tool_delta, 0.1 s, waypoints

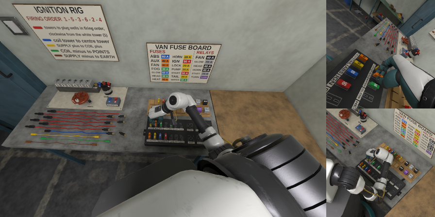R -45 659 359, -3 100 0, -100 -3 4, 4, tips 15 37 124, 23 56 125, 6 56 125, -10 42 56, -22 42 51. Base. Head -25 55. Camera 720, 0 82 57, 100 0 0

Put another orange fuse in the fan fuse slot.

R501500500501500500508t500496500i499505500m500505500r500499501l501498501 B500500500 E499499
